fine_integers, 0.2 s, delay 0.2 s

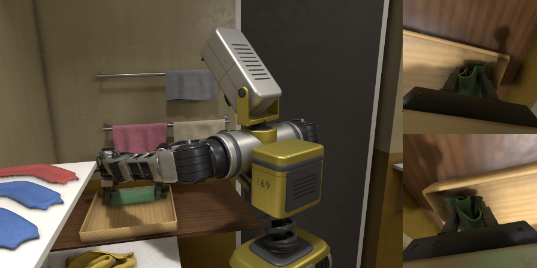R 561 104 26, 19 10 -98, -91 39 -14, 44. L 647 298 27, 17 6 -98, 91 -39 14, 44. Base. Camera -545 582 571, 82 -53 -23, -55 -83 -3
56145,10381,2629,-16275,24280,-288,4428,64737,29765,2675,25633,17070,2710,4406,0,0,0

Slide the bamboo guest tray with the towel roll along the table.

55803,10557,2945,-16290,24280,-291,8032,64463,29909,3005,25634,17070,2710,8011,-11,5,5
